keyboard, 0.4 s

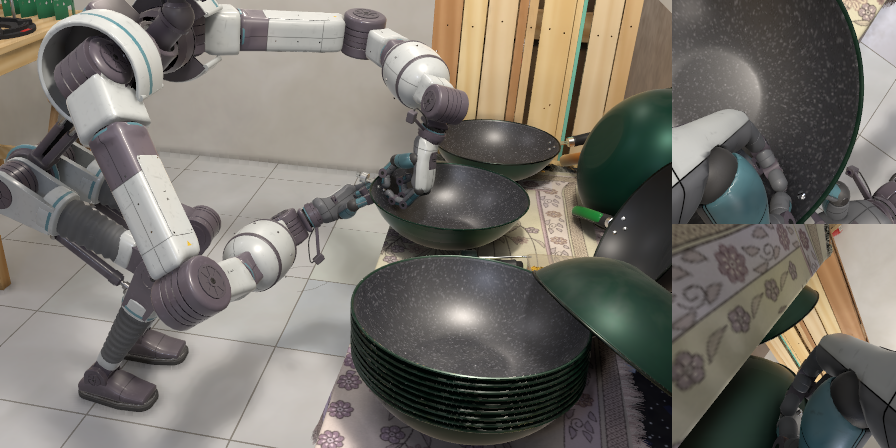R 124 723 1577, 76 -51 -39, 42 -6 90, 0, tips 24 46 133, 27 69 136, 9 56 78. L 129 724 1577, -73 59 36, -42 -79 45, 0, tips 24 -46 133, 27 -69 136, 9 -55 79. Base. Camera 1347, 1 46 89, 100 -2 0

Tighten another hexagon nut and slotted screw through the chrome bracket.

L> d1 thumb 0 1 0 index -1 -1 1 middle 0 -1 0
